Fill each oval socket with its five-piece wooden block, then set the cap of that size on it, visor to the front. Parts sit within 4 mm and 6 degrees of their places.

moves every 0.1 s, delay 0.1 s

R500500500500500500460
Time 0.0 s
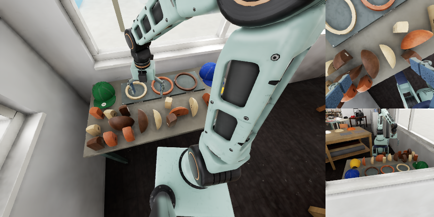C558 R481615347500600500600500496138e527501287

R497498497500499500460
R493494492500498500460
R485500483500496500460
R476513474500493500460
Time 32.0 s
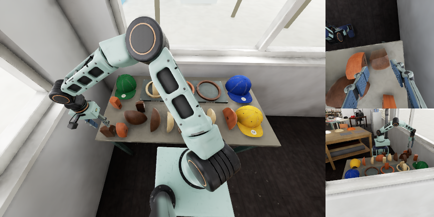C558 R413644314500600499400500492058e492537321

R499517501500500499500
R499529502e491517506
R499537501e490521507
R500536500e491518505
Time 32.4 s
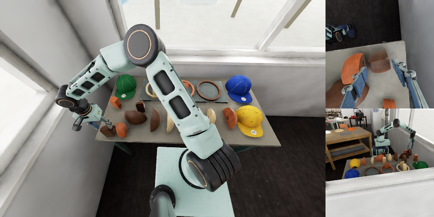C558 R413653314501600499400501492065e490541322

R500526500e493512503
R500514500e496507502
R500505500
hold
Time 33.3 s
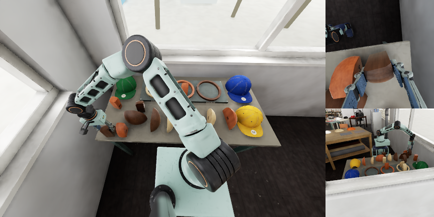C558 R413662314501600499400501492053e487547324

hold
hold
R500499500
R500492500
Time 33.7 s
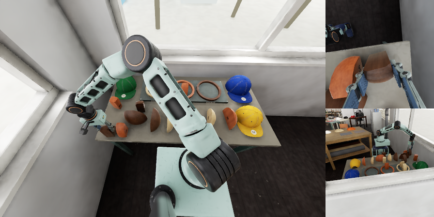C558 R413662314501600499400501492052e487547324

R500481500
R500465499
R500451499
R501442500500501500500
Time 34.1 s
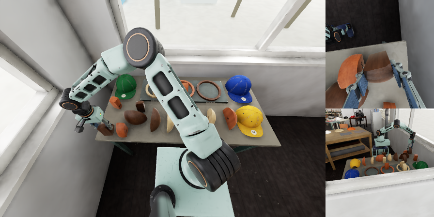C558 R413652314501600500400501492052e489543323

R502442501
R507454503500504500500e517480494
R514470507500508500500
R529483514500515500500
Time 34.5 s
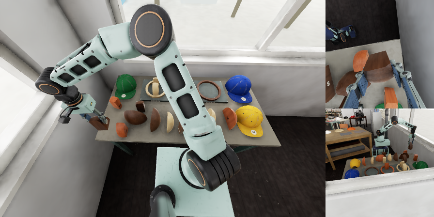C558 R415630315500600500400500496052e496532319

R543492519500521500500
R553497523500526500500
R557499525499528499500
R558500526499529499500
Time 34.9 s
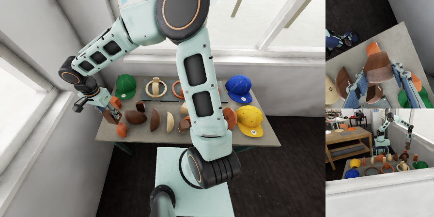C558 R434627323499600500404499529052e511522317

R558500526500529499500
R558500526500529499500
R558500526500529499500
R558500525500528499500
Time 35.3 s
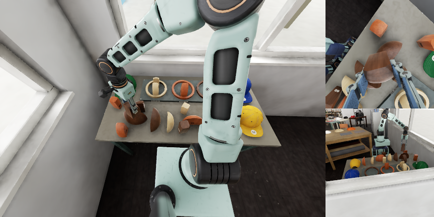C558 R459627334499600500426500567052e528512310

R558500525500528499500
R557500525500529500500e523491484
R557500526500529500500
R558501526500529499500
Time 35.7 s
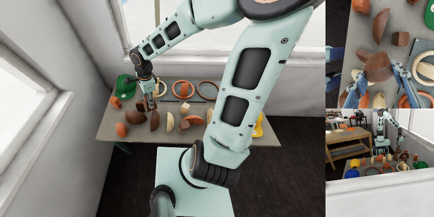C558 R484628345499600500461500592052e539507301

R558502525500528499500
R557502526501528499500
R558502526501529499500
R558503526500529499500
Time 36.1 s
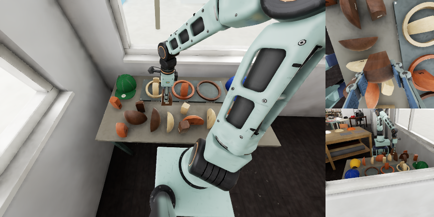C558 R509629356499600500503500600052e546506297

R558504525500528500500
R559504525500529500500
R558503525500529499500
R557505525500528499500
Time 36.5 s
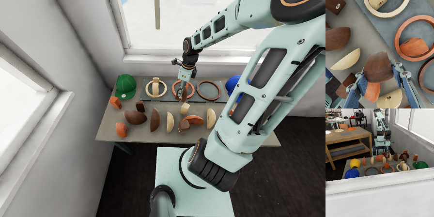C558 R535631367498600500546501589052e553508299

R557508526501528499500
R557511525501528499500e521516515
R555513524501528499500
R556515524500528500500
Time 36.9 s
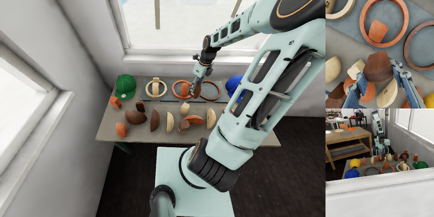C558 R559634378499600500578500562052e561513305

R556515525500528500500
R556515525501528499500
R554515525501527499500
R549516522501524499500
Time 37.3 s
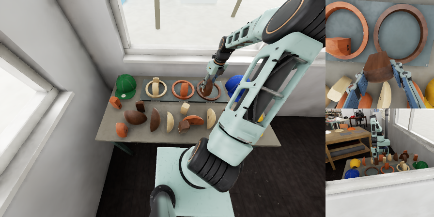C558 R584641388499600500597501524052e570524314

R541518519501520499500
R526520512501514499500
R513520507501508499500
R504513503
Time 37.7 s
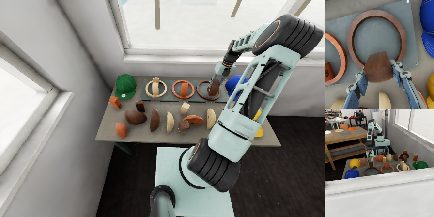C558 R599650395499600500600501498052e576536321

hold
hold
hold
hold
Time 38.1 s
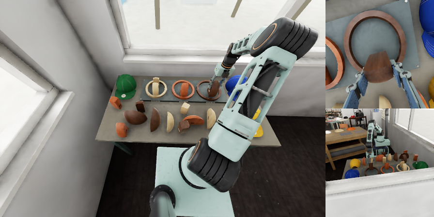C558 R600652395500600501600500496052e577538322

hold
R499501501
R499503501499500501500
R498504501
R498504500
R499505500
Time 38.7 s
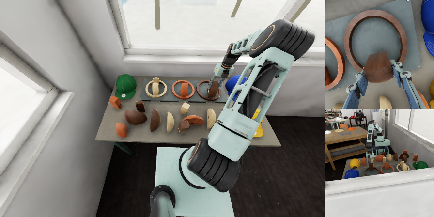C558 R599653396499600500600501496052e577539323

R500506499
R500506500
R500505499
R500504499
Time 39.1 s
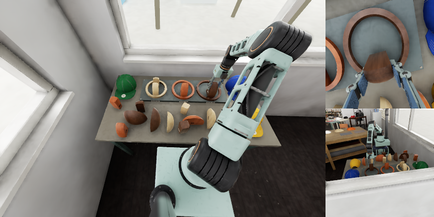C558 R599656396499600500600501496052e577540324

R500504499
R500505499
hold
hold
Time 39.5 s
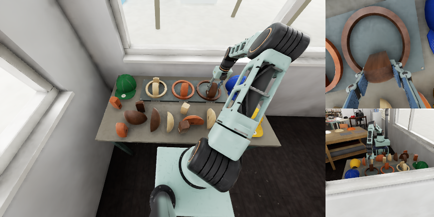C558 R599658395499600500600501496052e577541324

R500501500500500500513
hold
hold
hold
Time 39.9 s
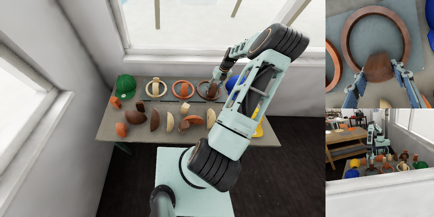C558 R599658395499600500600501496063e577541325

hold
R500490500
R500478500
R500463499
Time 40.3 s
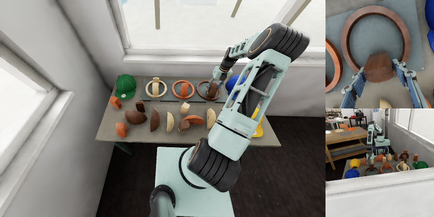C558 R599657395499600500600501496066e577540324

R500456497
R498461491
R497475483500501500500
R495490469499503500500
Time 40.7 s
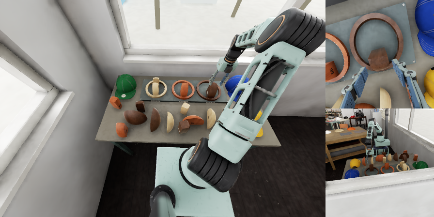C558 R599640394499600501600501496066e575531318

R493500455499504500500
R491505445500505500500e495471467
R490507441500505500500
R490508439499505501500
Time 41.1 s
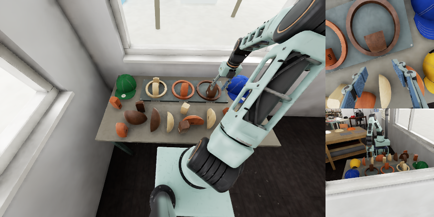C558 R596639376500600501600500491066e572519307

R489508440498505501500
R490509441499505500500
R491510446499504500500
R493513458499503501500
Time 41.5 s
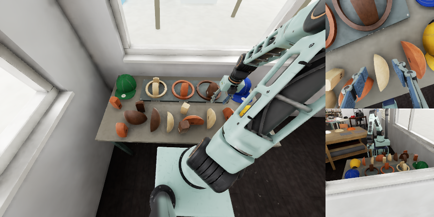C558 R591642350500600501599500483066e567509294

R495515474499502501500
R498511488
R499504496499501500500
hold
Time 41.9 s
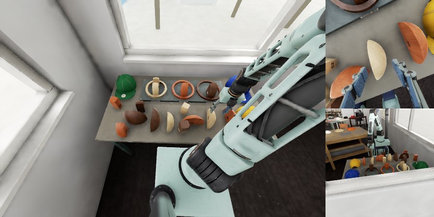C558 R589648337500600501598500480066e566508290

hold
R500513501499500500494
R499526501499501500500
R499536501
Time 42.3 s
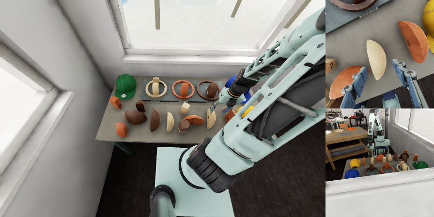C558 R589650337500600500598500479064e567509292

R499538500
R500531499
R500519500
R500508500
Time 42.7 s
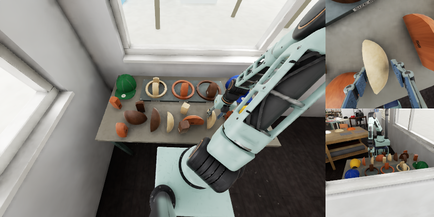C558 R588665337499600499598500479060e573517302

R500502500
hold
hold
R500500500500500500470
hold
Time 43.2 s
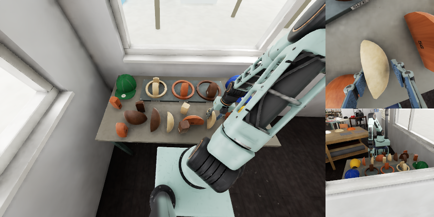C558 R589667337500600499598500479060e573518303

hold
hold
hold
hold
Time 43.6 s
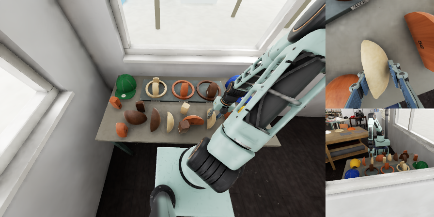C558 R589667337500600499598500479043e573518303

R500495500
R500487500
R500473500
R500458500
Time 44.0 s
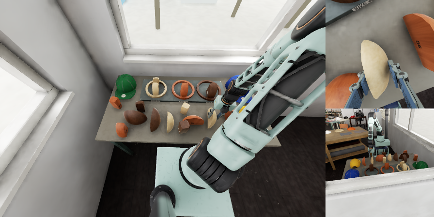C558 R588663337500600499598500479043e572516301

R498451502
R495454505
R486462513499499500500
R474471522499498500500
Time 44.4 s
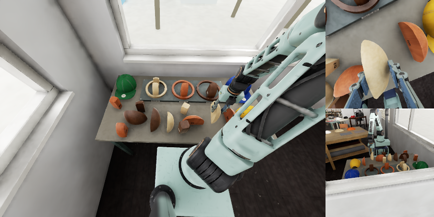C558 R587644339500600499598500479043e564507290

R464478531500498500500
R458484536500498501500
R455488538500497501500e492503513
R453490540501497500500
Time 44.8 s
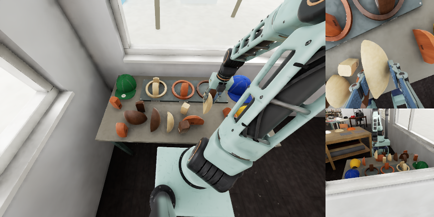C558 R571635353500600498598500482043e556505291

R454492539501497500500
R452492539501497501500
R453493539501497501500
R453493539501497500500
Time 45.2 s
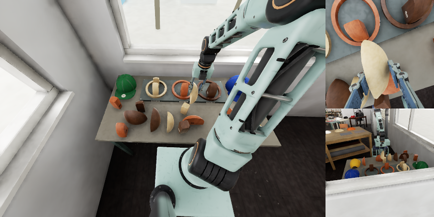C558 R551631369500600498599500487043e552508299

R453495538500497500500
R453499538500498501500
R454504539501498501500
R454510539501497500500
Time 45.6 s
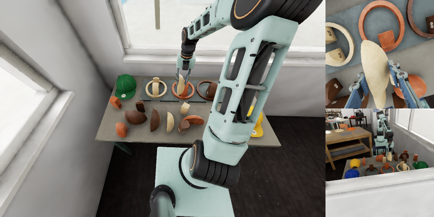C558 R530630386500600498600500490043e546514312

R454514538501497500500
R454516538501497501500
R459517534501497501500
R465519529
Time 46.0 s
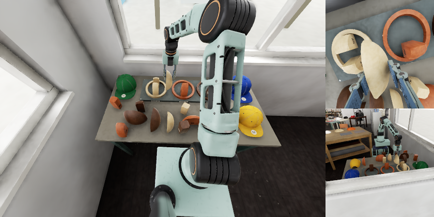C558 R511636403500600498600500495043e537528327

R476525520502499500500
R487535511e494525516
R495538505501499501500
R500532502
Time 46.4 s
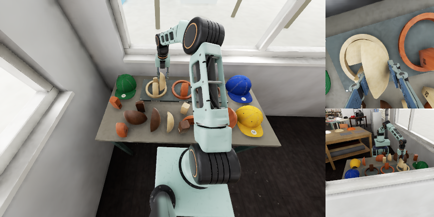C558 R501649410501600499600499496043e530541337

R501519500
R501508499
hold
R500499499
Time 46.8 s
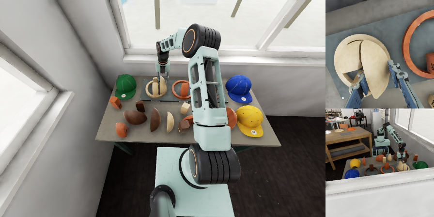C558 R502656411500600499600500497043e531546339

hold
R499500500
R497501500
R495502500
R494502500500500499500
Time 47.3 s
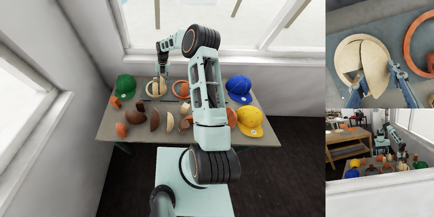C558 R501657411500600499600500497043e530546339

R495502500
R497503500
R499504500
R500505500
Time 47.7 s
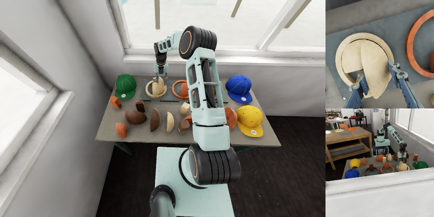C558 R499658411501600499600499497043e528547340

R500505500
R500505500
R500505500
R500505500
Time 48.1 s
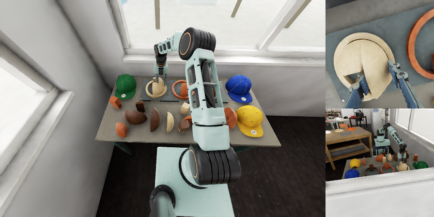C558 R499660411500600499600500497043e528548340

R500505500
hold
hold
R500502499500500500513
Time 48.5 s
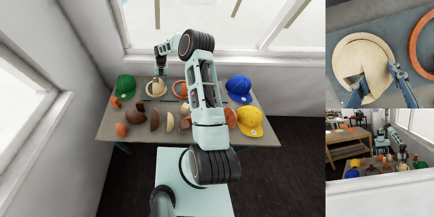C558 R499662411500600499600500497043e528550341

hold
hold
hold
R501495501
